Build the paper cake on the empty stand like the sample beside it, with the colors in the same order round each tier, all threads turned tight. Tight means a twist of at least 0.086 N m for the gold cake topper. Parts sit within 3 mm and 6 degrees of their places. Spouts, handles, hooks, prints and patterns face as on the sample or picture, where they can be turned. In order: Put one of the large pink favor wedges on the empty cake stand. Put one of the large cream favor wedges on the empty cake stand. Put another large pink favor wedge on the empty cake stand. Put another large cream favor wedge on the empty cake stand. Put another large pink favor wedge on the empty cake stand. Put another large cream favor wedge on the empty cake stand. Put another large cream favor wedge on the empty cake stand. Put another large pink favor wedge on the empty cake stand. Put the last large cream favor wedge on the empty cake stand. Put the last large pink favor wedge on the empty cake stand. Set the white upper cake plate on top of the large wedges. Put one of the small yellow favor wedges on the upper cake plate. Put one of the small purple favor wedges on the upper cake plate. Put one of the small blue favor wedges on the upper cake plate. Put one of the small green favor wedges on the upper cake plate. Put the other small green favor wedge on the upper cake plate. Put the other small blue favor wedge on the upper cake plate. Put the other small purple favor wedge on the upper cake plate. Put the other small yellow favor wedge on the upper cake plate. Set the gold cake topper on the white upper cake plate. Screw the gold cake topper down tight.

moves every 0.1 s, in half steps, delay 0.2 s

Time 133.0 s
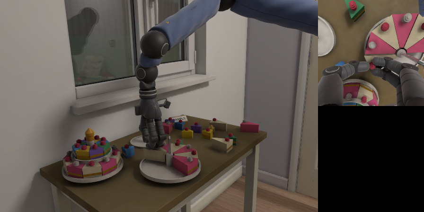C515 R488592466501600499543499410005t500485658i515513660m485513660e566458528

Rt500496500i500504500m500504500
Rt500496500i500504500m500504500
hold
Rt500499500i500502500
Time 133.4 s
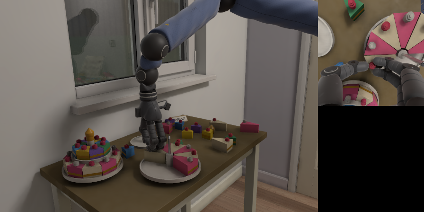C515 R488593466501600499543499410013t500481659i515516660m485517660e566459528

hold
R503496497i500501500
R503490497
R501482499t500498500i500502500m500502500
R506466500e508482503
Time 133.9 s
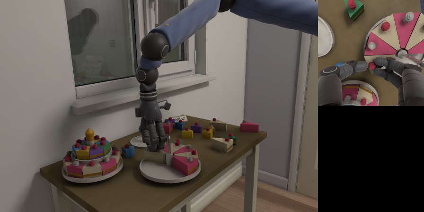C515 R488593466501600499543499410015t500480659i515518660m485518660e566459528

R515452502e515470508
R535450508e526468525
R559460516500502500500e535474544
R582472527500504500500e546480561
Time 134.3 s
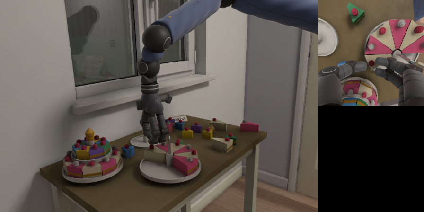C515 R492585467500600499543499410019t500478659i515520660m485520660e570452531

R601484532500504500500e551486570
R608496534500506500500e552494571
R608502534500508497500e550500568
R606508532500508497500e548504564
